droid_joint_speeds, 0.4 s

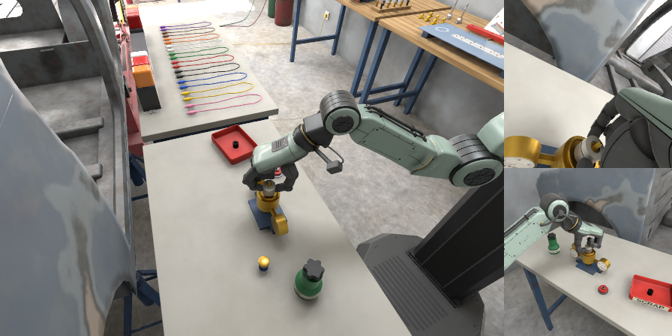R joints 27 22 96 0 -78 -1, 661 -268 96, 3 -2 -100, 90 -44 4, 13, tips 23 33 129, 24 77 131, 8 54 76, -14 51 67. Torso joints 705. Camera 879 115 642, -28 -63 -73, -91 41 0

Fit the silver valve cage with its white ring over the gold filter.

[0.00, -0.02, -0.03, 0.00, 0.04, 0.00, 1.00, 0.000, 0.000, 0.000, 0.000, 0.000, 0.000, 0.000, 0.000, 0.000, 0.000, 0.000, 0.000, 0.000]
